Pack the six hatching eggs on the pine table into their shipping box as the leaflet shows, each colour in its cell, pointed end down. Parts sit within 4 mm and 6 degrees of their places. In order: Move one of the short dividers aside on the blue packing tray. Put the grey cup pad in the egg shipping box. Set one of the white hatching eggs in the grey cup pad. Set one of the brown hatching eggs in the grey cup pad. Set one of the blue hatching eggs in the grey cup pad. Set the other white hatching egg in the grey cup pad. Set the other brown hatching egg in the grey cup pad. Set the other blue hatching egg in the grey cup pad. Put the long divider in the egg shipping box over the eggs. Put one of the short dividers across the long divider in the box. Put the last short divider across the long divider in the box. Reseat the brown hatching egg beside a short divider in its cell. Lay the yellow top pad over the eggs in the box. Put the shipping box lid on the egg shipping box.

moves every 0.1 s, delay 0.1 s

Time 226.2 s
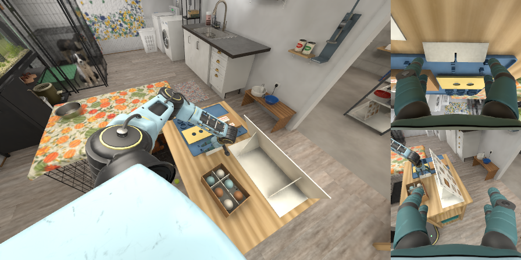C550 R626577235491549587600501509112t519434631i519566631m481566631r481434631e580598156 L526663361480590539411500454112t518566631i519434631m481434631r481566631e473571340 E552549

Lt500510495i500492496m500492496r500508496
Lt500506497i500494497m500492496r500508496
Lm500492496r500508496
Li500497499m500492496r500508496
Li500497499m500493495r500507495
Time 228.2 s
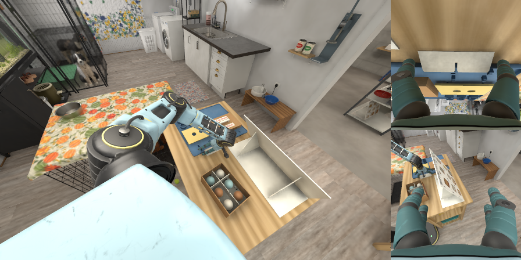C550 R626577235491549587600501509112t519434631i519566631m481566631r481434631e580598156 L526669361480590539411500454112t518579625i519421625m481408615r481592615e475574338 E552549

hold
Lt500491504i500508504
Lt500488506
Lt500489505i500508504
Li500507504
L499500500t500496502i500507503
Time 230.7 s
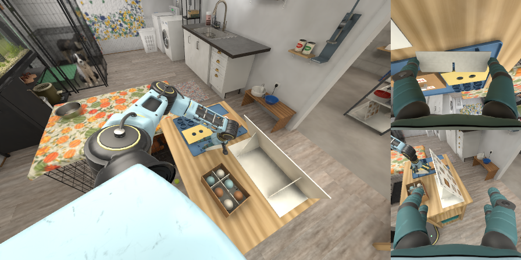C550 R626577235491549587600501509112t519434631i519566631m481566631r481434631e580598156 L525652356482592535404491475112t519565632i519428628m481408615r481592615e467566342 E552549

L495488483492520505500
L495489482492520505500
L495491482492521505500
L494492482493521504500
L494493481493521504500
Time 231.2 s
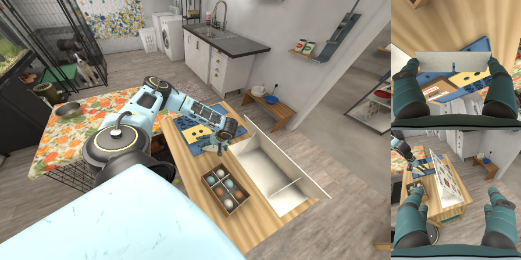C550 R626577235491549587600501509112t519434631i519566631m481566631r481434631e580598156 L523647349485595529402482508112t519565632i519428628m481408615r481592615e463562343 E552549

L494494481493521504500
L494494481493521504500
L494495481493521504500
L494496480493521503500
L495496480493521503500
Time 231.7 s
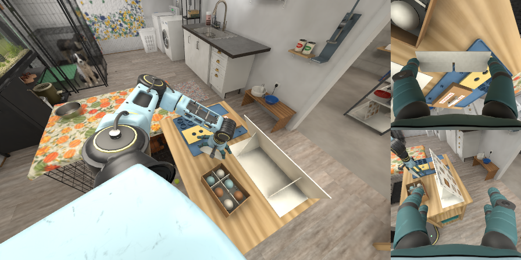C550 R626577235491549587600501509112t519434631i519566631m481566631r481434631e580598156 L521645340488596524411479541112t519565632i519428628m481408615r481592615e459560343 E552549

L494497481494521502500
L494498481494521502500e497496500
L494498480494522502500
L494499480494522502500
L494499480494522502500
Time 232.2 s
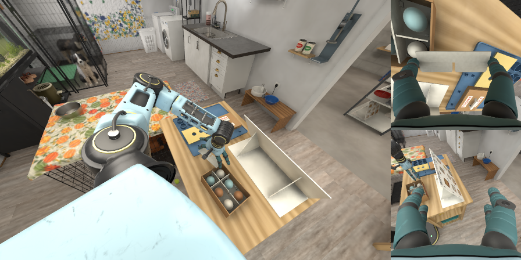C550 R626577235491549587600501509112t519434631i519566631m481566631r481434631e580598156 L519643332491598518431481570112t519565632i519428628m481408615r481592615e457559343 E552549

L494500480494521501500
L494501480494521501500
L494502480494522501500
L494502480494522501500
L494503480494522500500
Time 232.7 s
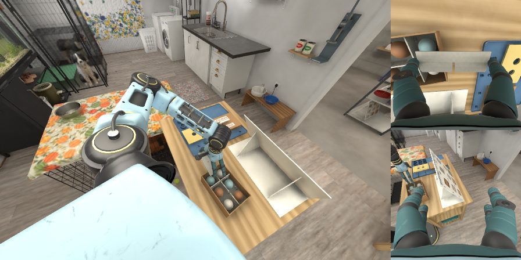C550 R626577236491549587600501509112t519434631i519566631m481566631r481434631e580598156 L517644322494599511462488592112t519565632i519428628m481408615r481592615e454559342 E552549

L494504480495522500500
L494505481495522499500
L494505481495522499500
L495506483495520499500
L495506484496519499500e503500500
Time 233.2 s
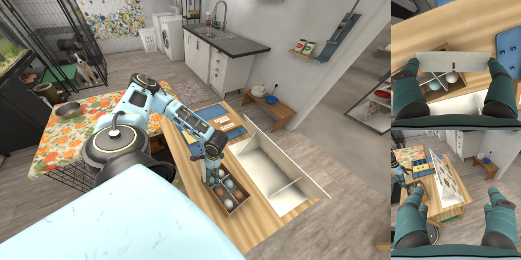C550 R626577236491549587600501509112t519434631i519566631m481566631r481434631e580598156 L515646314497600505491495599112t519565632i519428628m481408615r481592615e453560342 E552549

L496506486497517499500
L497505489497514499500
L497505492498510499500
L498503495498506499500
L498502497499503499500
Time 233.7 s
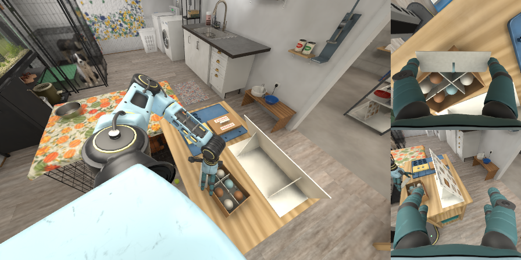C550 R626577236491549587600501509112t519434631i519566631m481566631r481434631e580598156 L513649308499600500516500599112t519565632i519428628m481408615r481592615e454560342 E552549

hold
hold
hold
L500505500501501499500
L500510499
